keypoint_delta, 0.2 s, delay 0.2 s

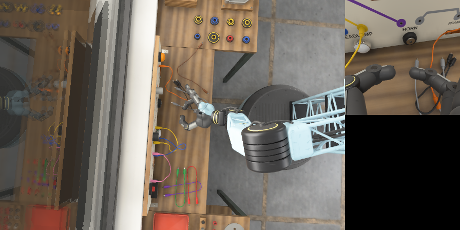R 57 1389 135, -78 60 17, 26 6 96, 24, tips 0 -25 158, 30 122 159, 0 22 160, -30 120 161. Base. Camera 1467, 1 100 9, 100 -1 0

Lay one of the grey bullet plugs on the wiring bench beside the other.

R494536514513515542525498547t500500500i500503497m500501500r500504497 B500500500
